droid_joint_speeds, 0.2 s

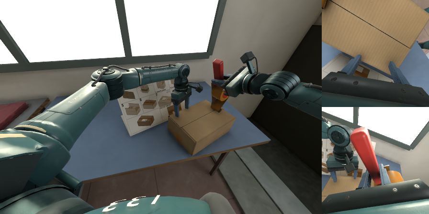R joints 85 36 -80 95 58 -29 -1, 625 -11 308, 68 66 -32, 72 -50 48, 22. L joints 88 19 -93 57 101 -83 -73, 583 110 126, -7 -16 -98, -94 34 1, 80. Torso joints 336. Base. Head 23 39. Camera 108 33 526, 72 30 -63, 39 -92 0

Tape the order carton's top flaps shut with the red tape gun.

[0.00, -0.01, -0.01, -0.03, 0.02, 0.01, -0.02, 1.00, -0.08, -0.03, -0.01, -0.05, -0.04, 0.06, -0.04, 0.28, 0.000, 0.000, 0.000, 0.00, 0.00, 0.00]
